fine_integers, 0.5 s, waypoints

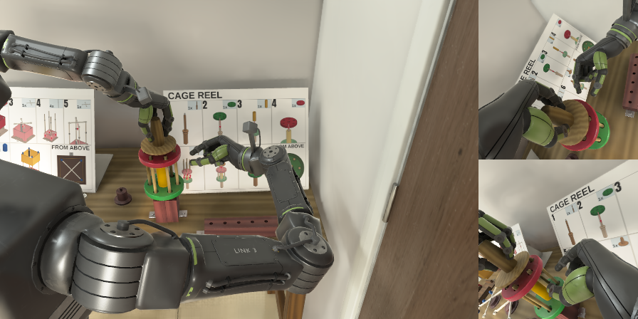R 526 -81 197, -41 85 -34, 90 43 -1, 13, tips 15 28 124, 15 68 126, 6 44 74, -10 40 66, -22 39 60. L 486 -5 273, 0 1 -100, -95 31 0, 22, tips 16 -28 124, 24 -65 125, 6 -65 125, -10 -43 56, -22 -42 51. Base. Camera -232 -503 836, 74 30 -60, 38 -93 1
52559,-8109,19744,-10618,-16816,-7374,1278,1517,2791,12448,1504,6784,12567,645,4354,7443,-956,4039,6589,-2156,3883,5960,48559,-467,27300,-18407,25363,49,2178,1561,-2803,12396,2356,-6468,12522,567,-6494,12472,-988,-4300,5577,-2173,-4165,5085,0,0,0

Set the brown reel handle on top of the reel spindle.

52557,-8121,19781,-10614,-16820,-7379,1287,1536,2810,12447,1570,6781,12553,640,4351,7450,-959,4039,6594,-2140,3884,5972,48515,-483,27290,-5884,30876,154,728,1650,-5086,11606,2169,-5150,12121,563,-5395,12067,-1026,-4258,5574,-2130,-4152,5107,-10,-15,1
